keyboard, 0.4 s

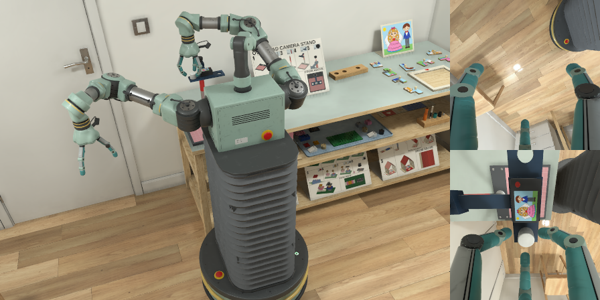R -218 881 1831, 0 100 0, -24 0 -97, 51, tips 0 -34 146, 29 17 146, -29 17 146. L -578 964 1304, 0 100 0, 96 0 27, 142, tips 0 82 147, 71 -41 147, -71 -41 147. Base. Camera 1216, -4 59 80, 100 7 0

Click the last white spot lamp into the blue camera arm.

R> d39 r40 w26 e2
